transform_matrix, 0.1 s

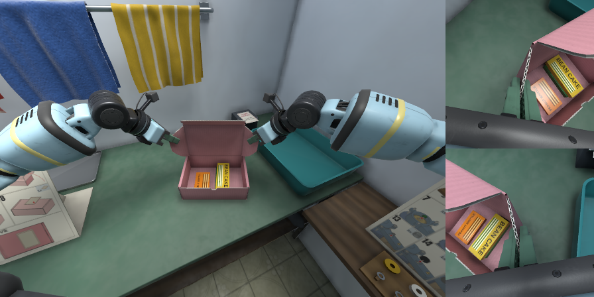R 636 -43 957, 38 50 -78, 79 -62 -1, 3. L 600 226 961, 50 -40 -77, -62 -78 0, 3. Base. Head 7 41. Camera 210 10 1283, 75 9 -66, 12 -99 0
right matrix: 0.482 0.787 0.384 0.636 0.610 -0.617 0.497 -0.043 0.628 -0.005 -0.778 0.957; gripper: 0.003
left matrix: 0.604 -0.621 0.500 0.600 -0.474 -0.784 -0.400 0.226 0.640 0.005 -0.768 0.961; gripper: 0.003
base: 0.000 0.000 0.000
head: 0.120 0.720

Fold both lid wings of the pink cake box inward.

right matrix: 0.544 0.718 0.433 0.632 0.557 -0.696 0.453 -0.040 0.627 -0.005 -0.779 0.958; gripper: 0.005
left matrix: 0.652 -0.531 0.540 0.598 -0.406 -0.847 -0.343 0.223 0.640 0.005 -0.768 0.962; gripper: 0.005
head: 0.119 0.720
